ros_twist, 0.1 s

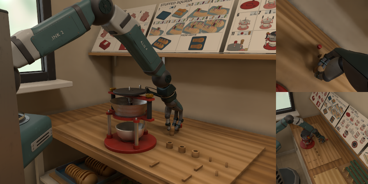R 498 -468 50, -9 11 -99, 66 -74 -14, 19, tips 16 29 125, 24 63 126, 6 63 126. Base. Camera -472 -366 382, 98 4 -18, 4 -100 0

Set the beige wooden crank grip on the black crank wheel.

twist: {linear: {x: 0.000, y: 0.000, z: 0.000}, angular: {x: 0.00, y: 0.00, z: 0.00}}
gripper: {position: 0.005}
thumb: {thumb_x: 0.000, thumb_y: 0.030, thumb_z: -0.012}
index: {index_x: 0.000, index_y: 0.000, index_z: 0.000}
middle: {middle_x: -0.004, middle_y: -0.013, middle_z: -0.007}
cmd_vel: {linear: {x: 0.000, y: 0.000}, angular: {z: 0.00}}
